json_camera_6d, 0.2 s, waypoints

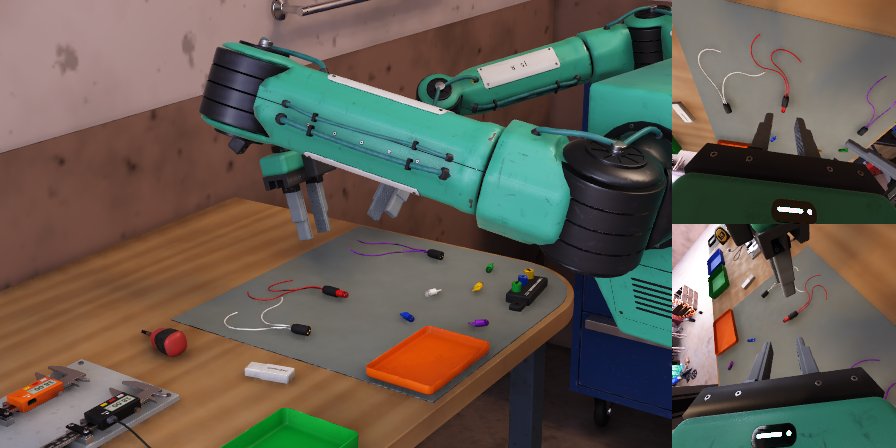R 74 -22 1702, -42 82 -38, -57 9 82, 34. L -33 6 1645, 24 96 16, 60 -28 75, 32. Camera 657, -3 -94 -33
{"right": {"position": [0.074, -0.022, 1.702], "rotation": [-0.708, -0.561, -0.429, -0.566, 0.086, 0.820], "gripper": 0.034}, "left": {"position": [-0.033, 0.006, 1.645], "rotation": [-0.764, 0.081, 0.641, 0.600, -0.276, 0.751], "gripper": 0.032}}

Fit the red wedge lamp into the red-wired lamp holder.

{"done": true}
